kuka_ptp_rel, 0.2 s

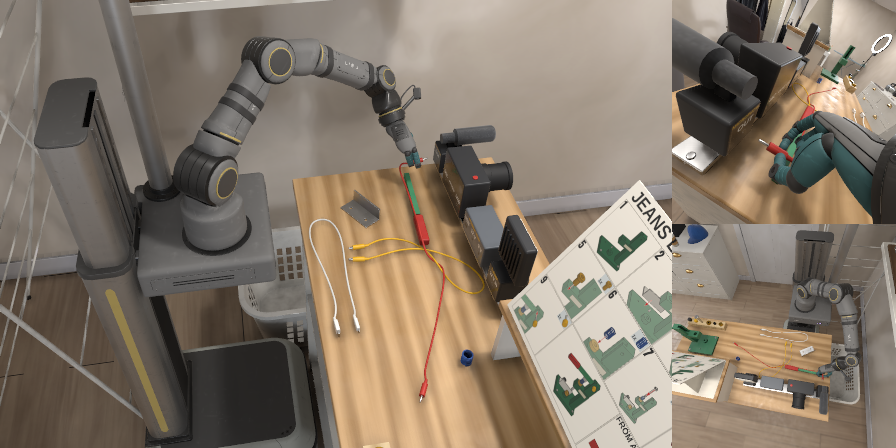R joints -49 47 -25 80 -26 63 142, 541 152 52, 34 -1 -94, -1 -100 0, 0, tips 15 29 90, 17 46 92, 5 38 52. Torso joints 542. Base. Camera 159 -993 1030, 11 70 -70, 99 -16 0

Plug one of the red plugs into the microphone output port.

PTP_REL {A1 1.68, A2 1.99, A3 0.54, A4 -4.13, A5 0.81, A6 1.71, A7 -1.95}
GRIP(0.0)
